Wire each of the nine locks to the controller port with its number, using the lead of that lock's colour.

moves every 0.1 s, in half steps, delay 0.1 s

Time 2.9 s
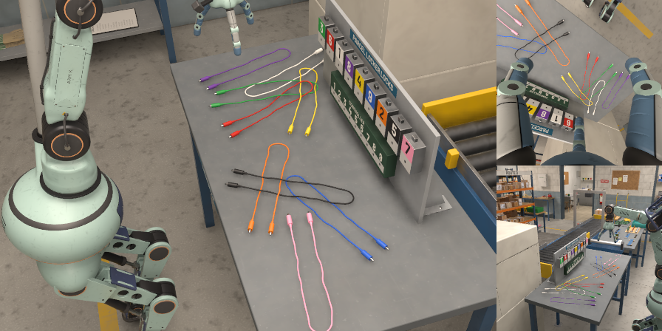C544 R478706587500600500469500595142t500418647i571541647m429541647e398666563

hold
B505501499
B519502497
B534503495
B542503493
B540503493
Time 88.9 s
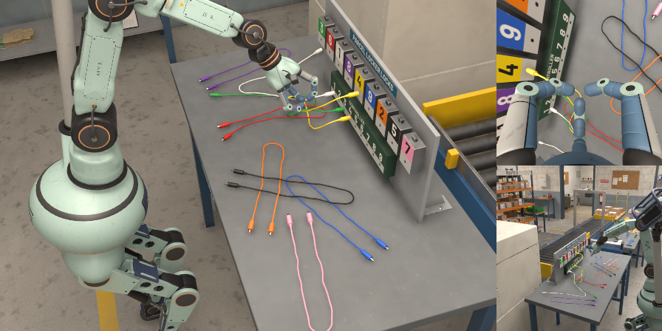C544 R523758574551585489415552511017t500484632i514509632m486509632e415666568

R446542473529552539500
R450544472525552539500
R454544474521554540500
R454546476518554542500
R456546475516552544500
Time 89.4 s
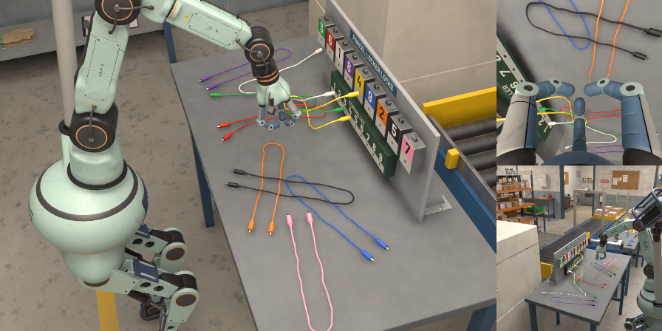C544 R510769568518598496420517558017t500484632i514509632m486509632e421668567

R459548477512550547500
R461550479510550547500
R461554479507550550500
R463556481503546550500
R468556484500540548500
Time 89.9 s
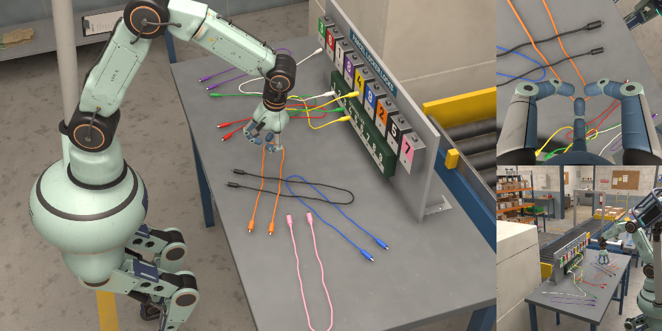C544 R497782563476597509457482589017t500484632i514509632m486509632e438677564

R472554488500532544500
R477550493500522532500
R484544498501510520500
R490526499499504510500
hold
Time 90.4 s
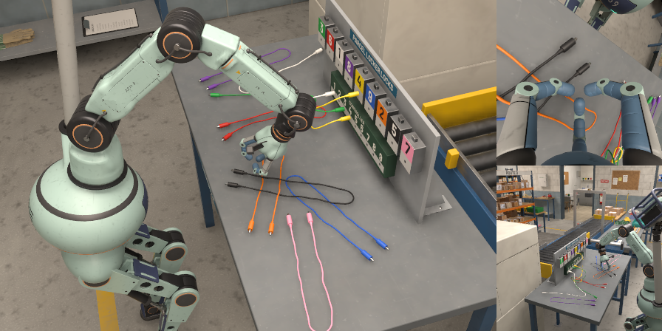C544 R489795561448583519490472595017t500484632i514509632m486509632e454690559

R500500500500500500500
hold
R496502501
R480514503
R464526505
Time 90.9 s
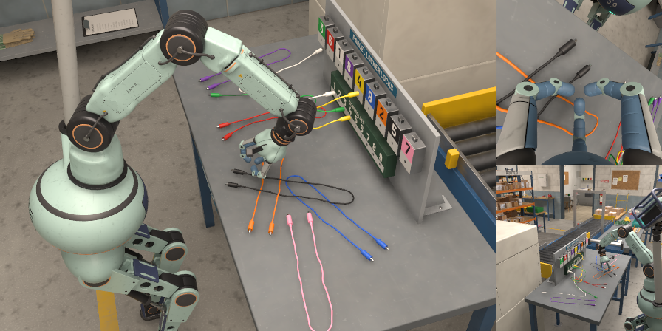C544 R488797561447582519491472596017t500484632i514509632m486509632e455691559

R466532504
R476528503502500502500
R486524502
R492516501
R496510501
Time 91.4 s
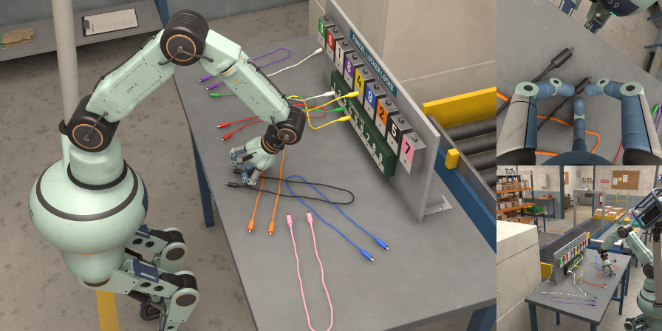C544 R481804562446582520491471595017t500484632i514509632m486509632e455691559

R498508500
hold
Rm500499500
Rt500505500i496498500m503497500
hold
Ri496498500m504497500
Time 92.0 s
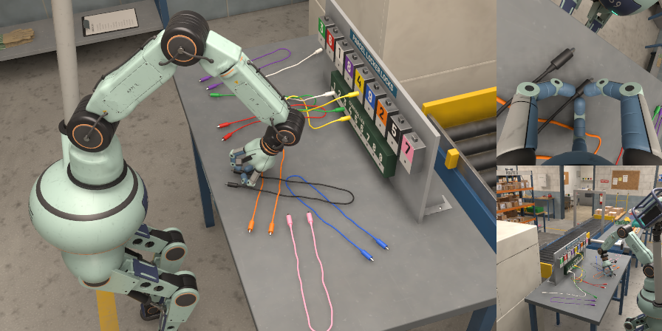C544 R481805562446582520491471595013t500486632i513508632m487508632e456692559

Rt500504500i501500500m504497500
Rt500501499i498498498m502498498
Rt500502498i496497497m504497496
Rt500503498i494496497m504497497
Ri496498499
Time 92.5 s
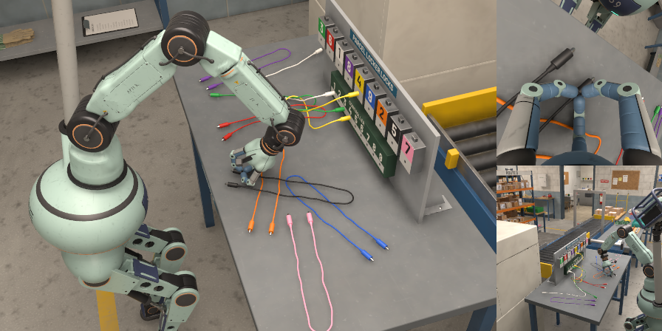C544 R481805562446582520491471595007t500489632i510506631m490506632e456692559

hold
Rt500504497m505497496
Ri498499500m506496495
R509486509499496494500t500505496i497499500m507495495
R527462523500492486500t500506496i497498500m507495494
R546436542497494476500t500507496i496498500m508494494
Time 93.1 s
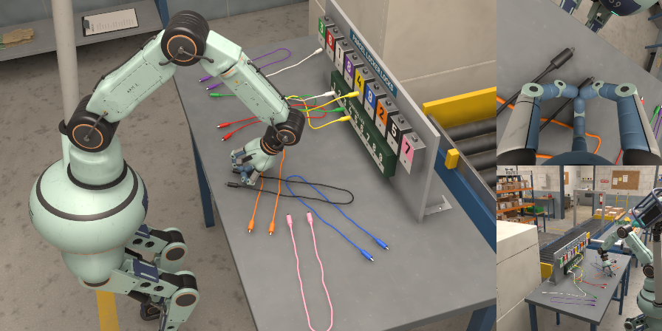C544 R483803563448583519488471595003t500490632i507504629m491506632e453689561

R558420559494502467500i495496497m508494494
R564416572493514459500t500507495i494496496m509493493
R567420582494528454500t500508495i494496495m510493492
R562434585498542456500t500509494i493496495m511492491
R555452580503556459500m512492491
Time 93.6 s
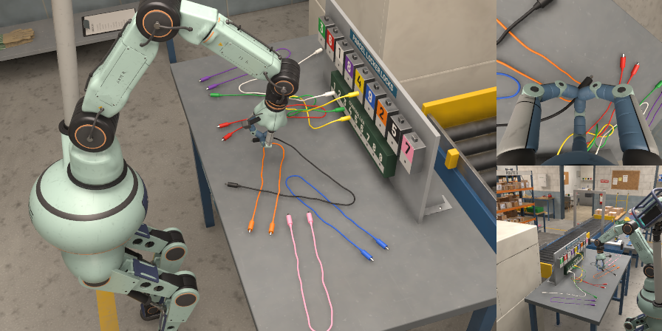C544 R498785579477596516489481598001t500491632i505503629m491506632e440678567

R547472566510564468500t500510493i492495494m513491490
R539488553517568476500i491494493m513491489
R533500540520570481500t500511492i490494492m514490488
R530506530522570485500t500512492m515490487
R529512518527570490500t500512491i489493491m515490486
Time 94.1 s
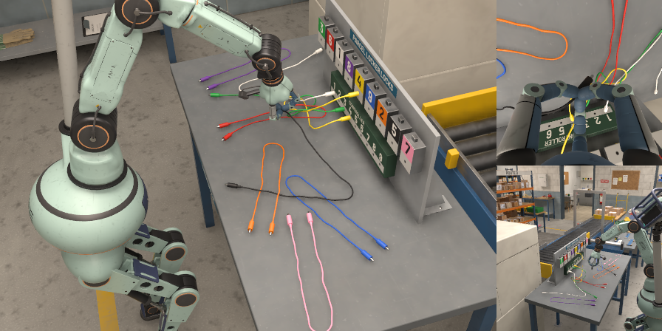C544 R512777597519595526544468584001t500491633i505503629m492506633e428671570

R527516509529570494500
R526518501530568496500
R528518494532568500500
R528520486535566504500
R530520480535564505500
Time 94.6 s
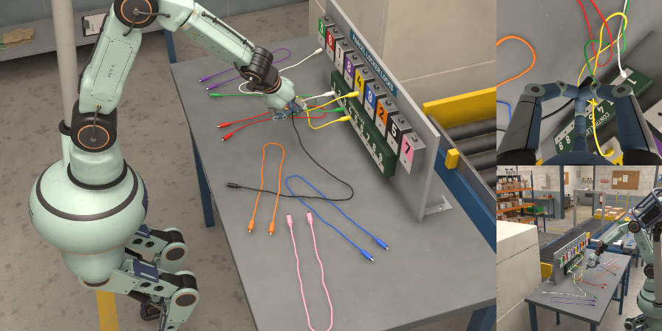C544 R520781598540586532579450536001t500491633i505503630m492507633e429672570

R533518475537564505500
R535518473539562507500
R538518467539562509500
R542516464539562507500t500513491m516489486
R544514464537560505500
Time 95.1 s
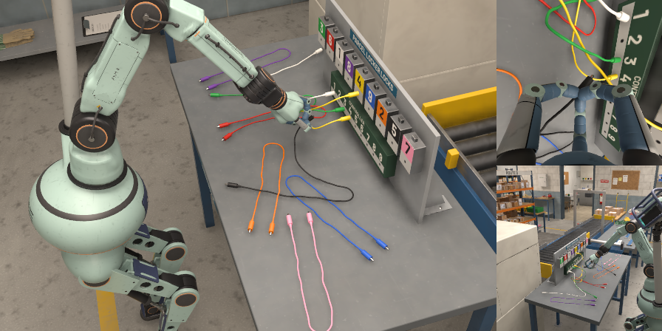C544 R530786592553578533584456468001t500491633i505503630m492507633e436675568

R544514466537556503500i488493491
R543512474530546500500i488492490
R541512489520528497500t500513490
R532508500512514498500
Rt500512491i490493491m515490487
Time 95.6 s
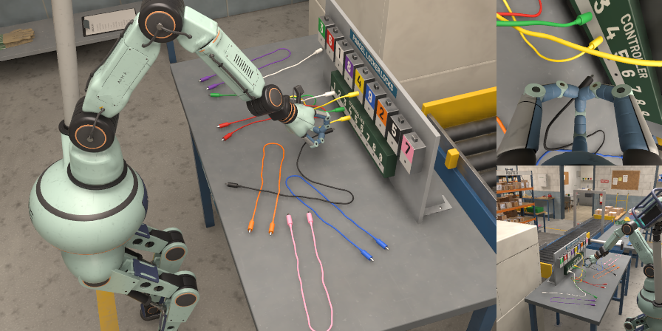C544 R542789584565570529561474425000t500492633i505503630m492507634e443681567

Rt500510493i492495494m512491490
hold
R500500500
hold
hold
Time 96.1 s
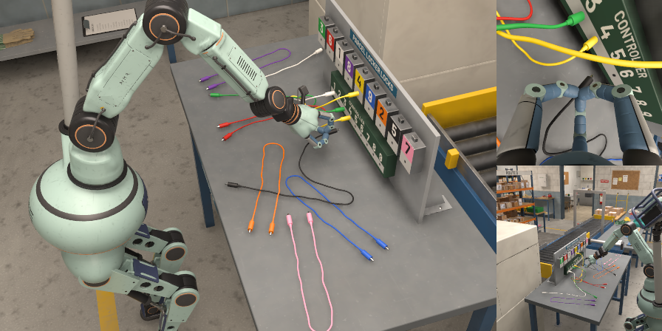C544 R544790584566569529559475423001t500492633i505504630m492507634e445682567

R508500503506502503500
R517500506515502508500
R521502505517502510500
R521502505520502512500
R523500507520504512500
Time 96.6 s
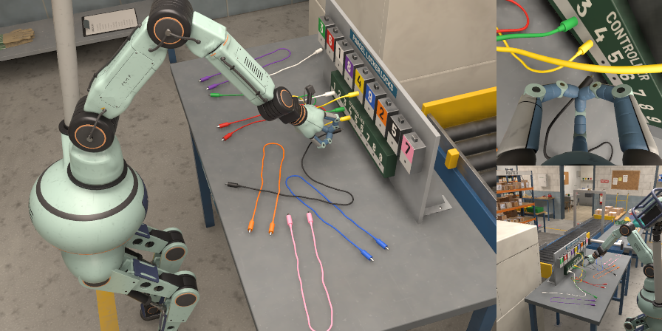C544 R547790586562570535559487421001t500492633i505504630m492507634e447684566

R523500507519504510500
R523502507517502510500
R521502505515502510500
R519500504513502508500
R515498504511502505500
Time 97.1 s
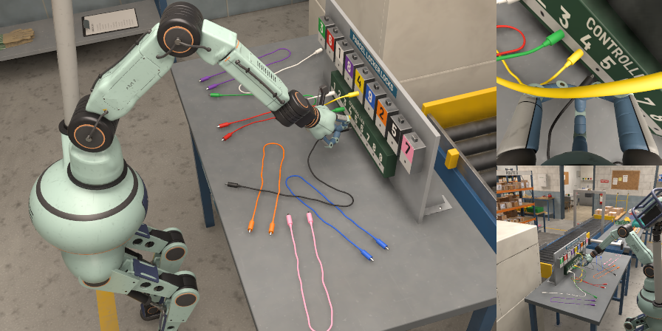C544 R553790588556569545558506419001t500492633i505504630m492507634e453689564

R512500502506500501500
R510500503
hold
hold
hold
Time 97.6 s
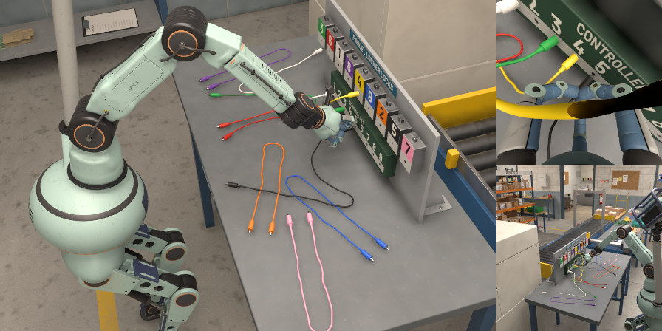C544 R555790588555568548558510419001t500492633i505504630m492507634e455691563

hold
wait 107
Ri491494493
R500500500500500502500
R498498500
R498498500498502502500
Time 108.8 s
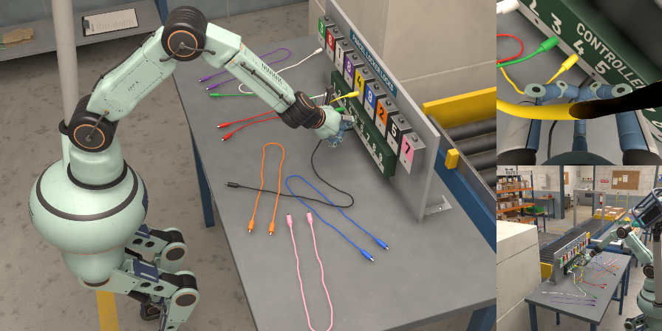C544 R555790588555569548557511419001t500492633i505504631m492507634e455691563

R502498502
R508500503500500502500
R513500504
R517500504502500498500m513490488
R521500505t500512491i490493491m515490487
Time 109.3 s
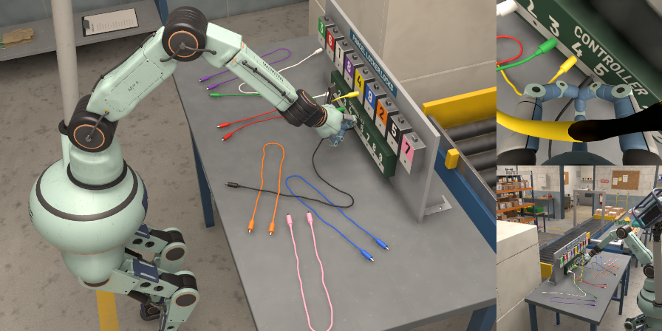C544 R556790589554569548557511419000t500491633i504503630m492506634e456692563

R525500507499502496500t500513490i488493490m516489485
R527500509t500514490i488492490m517489485
R523502507
R523500507m518489484
hold
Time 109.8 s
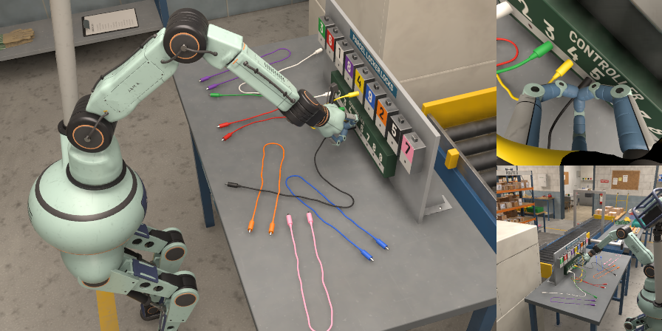C544 R558790589555569547557510418001t500490633i503503630m490506634e457693564

hold
R508500503500502502500t500514491i490493491m518490485
R498500500501502504500t500508495i496497496m511494491
R496500499500502502500t500498498i506502500m501499496
R498496498t500493499i510505502m495502498
R494486499t500493500m494502499
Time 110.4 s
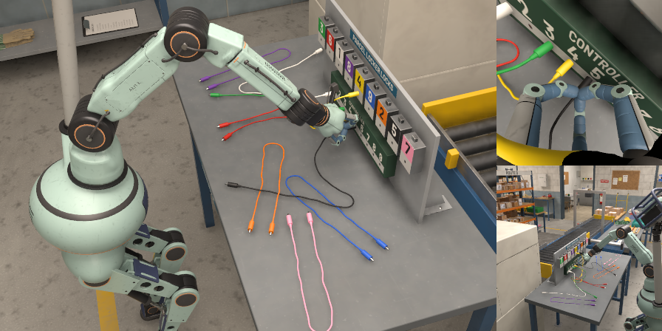C544 R558790589555569547556511418001t500490633i505503630m491506633e456692564

R488478498m495502500
R481470494500502498500m497501500
R476462489m499500500
R473452477500504498500m501500500
R469446462495506495500
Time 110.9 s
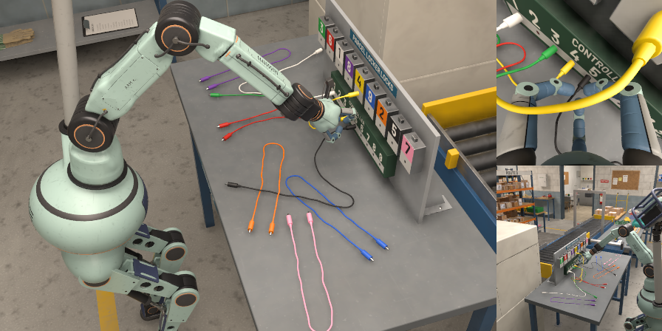C544 R554783588556569546555510417017t500484633i513508632m485508632e451687564

R460444443474496487500
R448446430453486482500
R444456429441478482500
R445470433435472484500
R449482436436466490500
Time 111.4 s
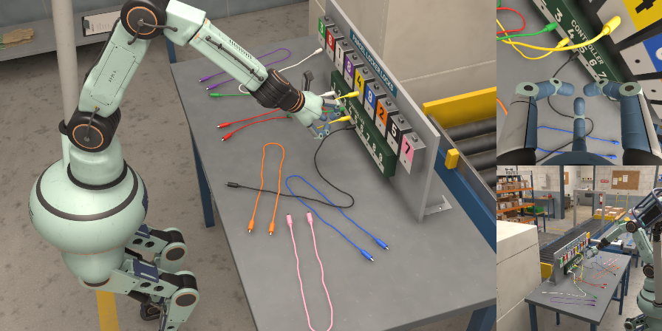C544 R542769572563572530560479423016t500483633i513508632m486508632e433674563

R449488436437462496500
R450494438440458502500
R452498442442456506500
R456502445442454508500
R459506449445454509500
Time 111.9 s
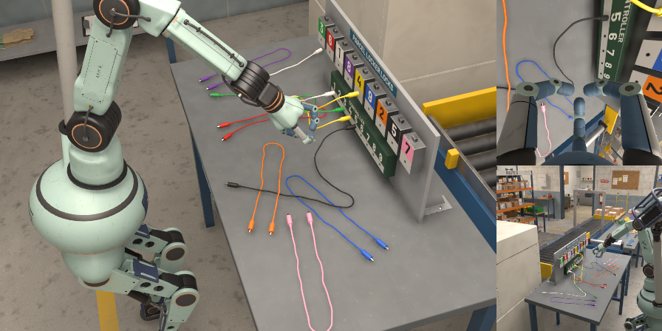C544 R527766554558581507580445477016t500483633i513508632m486508632e419667563

R462510453445452513500
R464512454446452515500
R466516456448452515500
R468516460450452517500
R469518464450450519500
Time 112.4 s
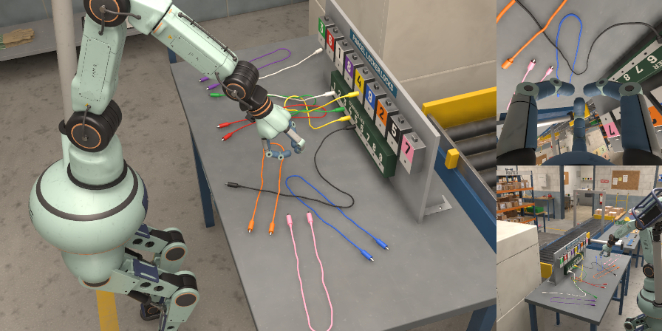C544 R517769542550586491583456535016t500483633i513508632m486508632e417666563

R471520465452450518500
R473524465454450520500
R475526467454450522500
R480526470455450524500
R480530472457450526500
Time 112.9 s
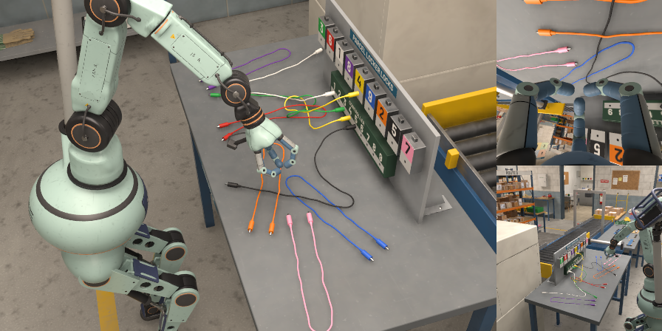C544 R509775531542587474558496581016t500483633i513508632m486508632e417666563

R482532474458450532500
R485532478460454535500
R489534481461456539500
R491536481461458541500
R496538482465462541500
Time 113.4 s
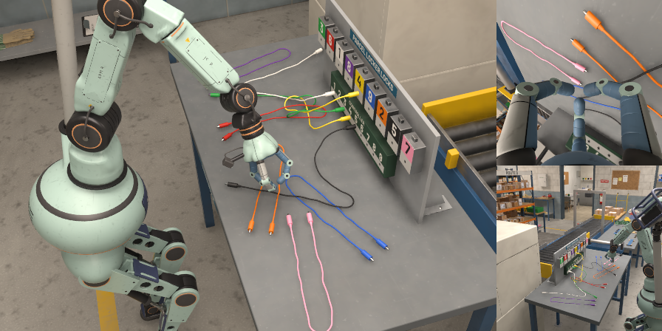C544 R504784524531585457511541590016t500483633i513508632m486508632e425669563

R498540486471468538500
R500544486481480527500
R500542488492492515500
R499526492499500508500
R500510498
